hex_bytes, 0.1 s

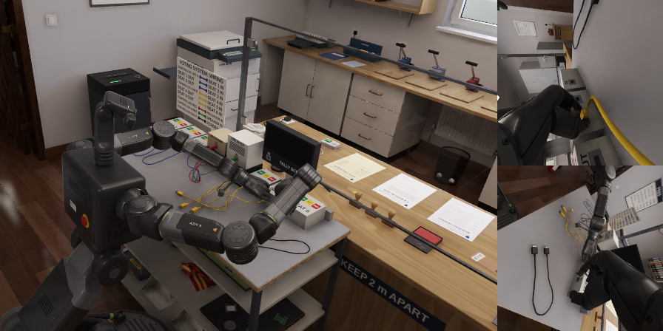R 215 868 1268, 26 94 23, -66 0 75, 20, tips 15 22 124, 15 72 125, 6 43 74, -10 40 66, -22 39 60. L 167 1034 1562, 56 66 49, -68 3 74, 2, tips 20 -35 124, 16 -60 125, 7 -45 62, -10 -43 56, -22 -41 50. Base. Camera 1941, 4 49 87, 100 -9 0

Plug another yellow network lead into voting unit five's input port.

81184C8127E67FC7CCCBC80480D7FC8008008008008008008008008008008008008127E47ED800800800FFF7FF8B38677D6754871800800800800800800800800800800800800
